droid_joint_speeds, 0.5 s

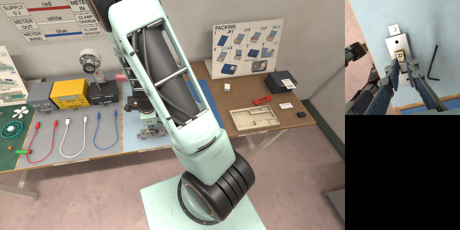R joints -21 40 -12 129 33 13 81, 386 67 49, 1 0 -100, 98 -19 1, 17. Torso joints 431. Base. Camera -14 110 755, 52 -19 -83, -35 -94 0

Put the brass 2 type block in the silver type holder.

[-0.05, -0.06, -0.06, 0.01, -0.02, 0.06, 0.02, 0.78, 0.000, 0.000, 0.000, 0.000]
